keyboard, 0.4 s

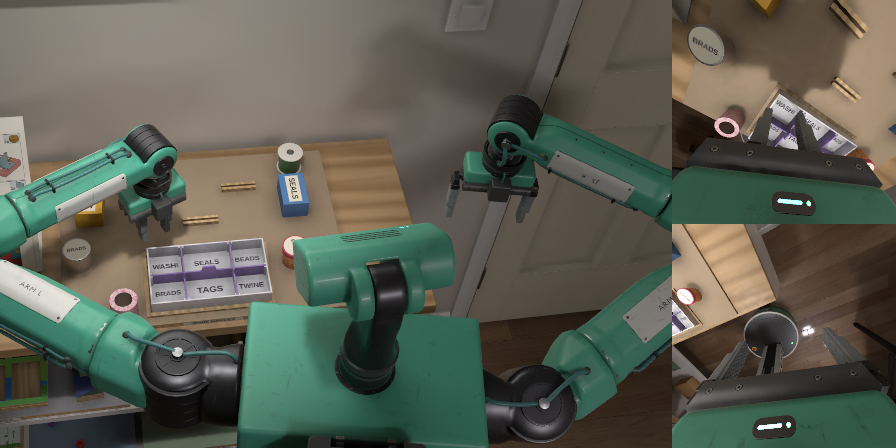R 379 1266 1065, 0 100 0, 100 0 -3, 110. L -189 1460 1135, -1 100 -1, 81 1 58, 34. Base. Camera 1570, 8 78 62, 100 -10 0

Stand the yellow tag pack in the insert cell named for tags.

L> a36 f1 w28 q16
